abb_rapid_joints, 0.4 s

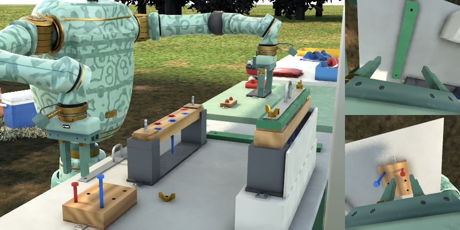R joints 86 70 -82 85 -125 102 -119, 496 -478 118, 0 1 -100, -98 -21 0, 36. L joints 104 40 -95 71 129 -107 78, 600 291 190, 0 -1 -100, 21 -98 1, 110. Torso joints 286. Base. Camera 1234 -1134 486, -57 79 -24, 81 58 0
T_ROB_R: MoveAbsJ [85.9,69.8,-82.4,84.5,-124.9,101.6,-119.0], vmax, fine, tool0;
T_ROB_R: g_MoveTo 36.3;
T_ROB_L: MoveAbsJ [103.9,39.5,-95.3,71.1,128.5,-107.3,77.5], vmax, fine, tool0;
T_ROB_L: g_MoveTo 110.0;
Set_torso [286.2];
Set_base [0.0,0.0,0.0];

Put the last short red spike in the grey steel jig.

T_ROB_R: MoveAbsJ [82.6,69.0,-82.4,82.5,-123.8,97.2,-118.2], vmax, fine, tool0;
